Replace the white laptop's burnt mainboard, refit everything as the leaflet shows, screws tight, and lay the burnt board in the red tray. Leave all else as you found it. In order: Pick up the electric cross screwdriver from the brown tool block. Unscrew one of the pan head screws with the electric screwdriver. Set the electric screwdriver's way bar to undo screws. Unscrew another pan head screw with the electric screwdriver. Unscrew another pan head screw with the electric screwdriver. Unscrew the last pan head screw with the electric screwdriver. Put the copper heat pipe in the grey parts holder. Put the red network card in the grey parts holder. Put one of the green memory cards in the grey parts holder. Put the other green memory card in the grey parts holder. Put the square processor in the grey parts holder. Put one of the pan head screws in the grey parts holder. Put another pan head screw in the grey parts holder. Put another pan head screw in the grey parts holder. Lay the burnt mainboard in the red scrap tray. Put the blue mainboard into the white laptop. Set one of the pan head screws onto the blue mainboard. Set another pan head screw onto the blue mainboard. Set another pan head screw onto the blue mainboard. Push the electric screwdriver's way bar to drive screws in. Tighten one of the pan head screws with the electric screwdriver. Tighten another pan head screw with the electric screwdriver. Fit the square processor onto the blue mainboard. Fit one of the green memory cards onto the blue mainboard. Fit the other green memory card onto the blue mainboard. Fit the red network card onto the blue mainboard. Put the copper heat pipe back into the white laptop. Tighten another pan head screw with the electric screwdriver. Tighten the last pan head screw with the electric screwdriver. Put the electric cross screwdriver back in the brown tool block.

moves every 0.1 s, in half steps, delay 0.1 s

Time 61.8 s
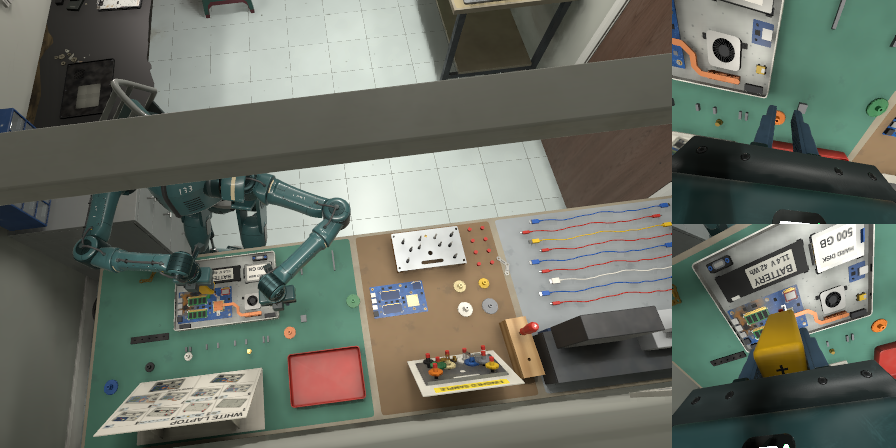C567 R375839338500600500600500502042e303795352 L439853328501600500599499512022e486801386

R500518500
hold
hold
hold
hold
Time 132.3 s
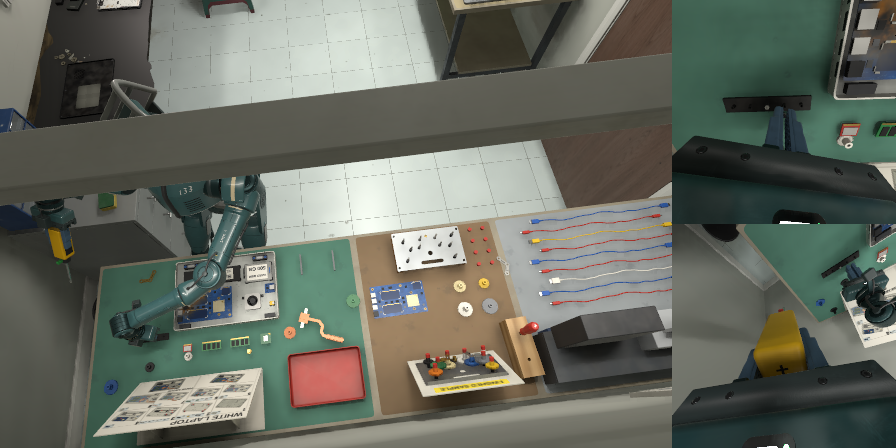C567 R273799360483582445596500471042e223788422 L322876303500600500599500487005e388814340

L502514504
L502510501
L500508500
L499508502
L500508500
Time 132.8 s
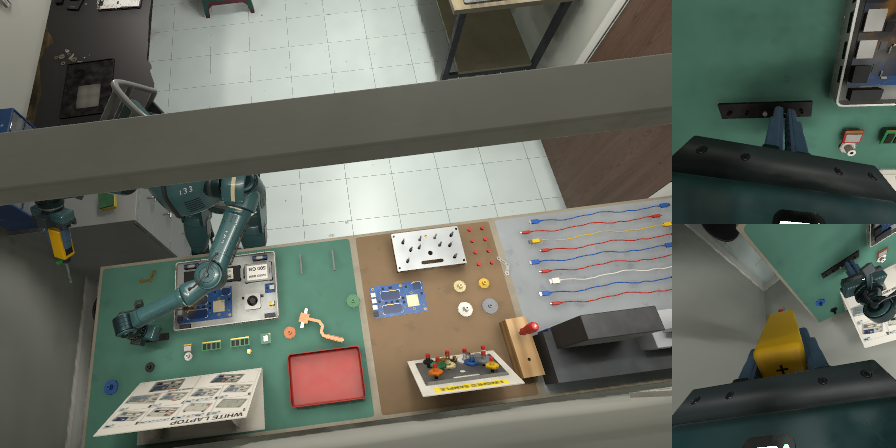C567 R273798360483582445596500471042e223788422 L322879304500600500599500487005e388815341

L500504500
hold
hold
L500500500
L500502500500500500514
L500502500500500500509
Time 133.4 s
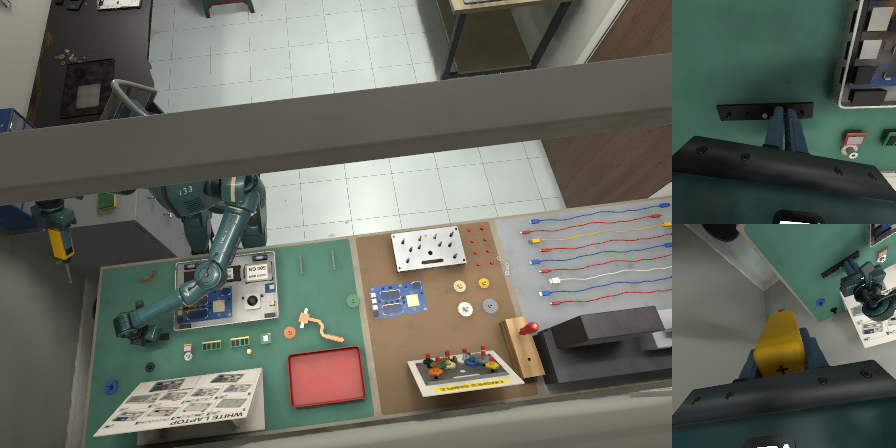C567 R273799360483582445596500471042e223788422 L322880304500600500599500487005e388816341

hold
hold
L500498500
L500490500
L502478504
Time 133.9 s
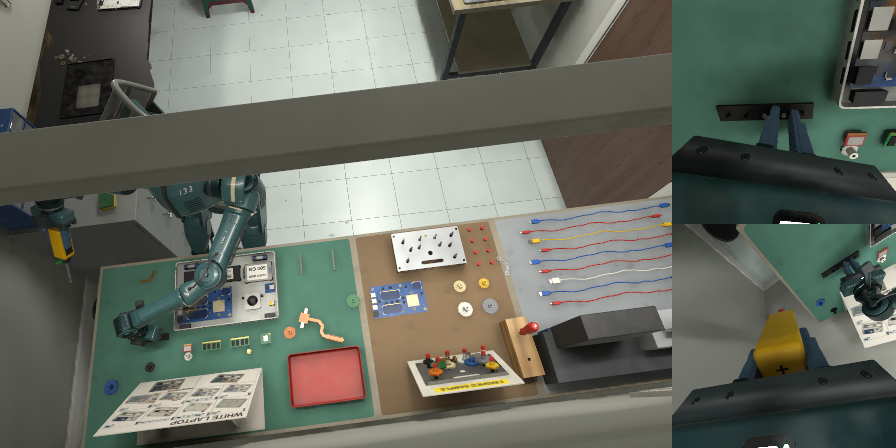C567 R273799360483582445596500471042e223788422 L322880304500600500599500487014e387816341

L510464521499496502500
L521458544500492500500
L533468569502486501500
L539482588502482501500e574510488
L544492598502480501500
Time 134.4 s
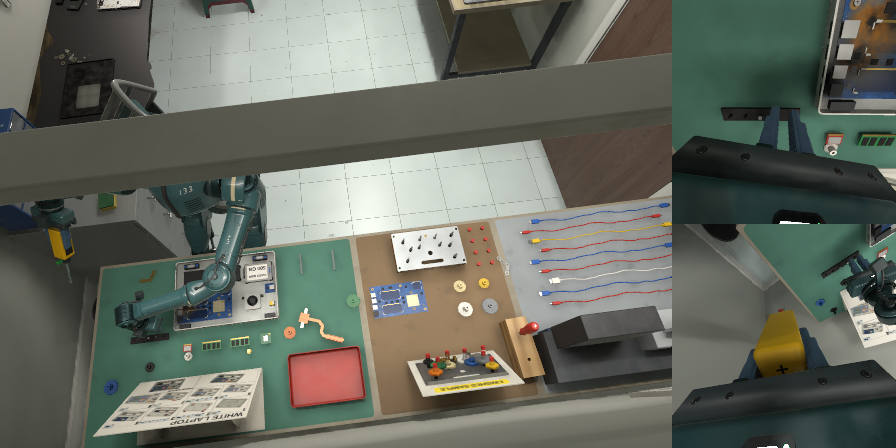C567 R273799360484582445596500471042e223788422 L326872312500600499600500492014e397813338

L544494601501480498500
L544496598501482498500
L543500593503482499500
L533510569503486499500
L518516541503492499500
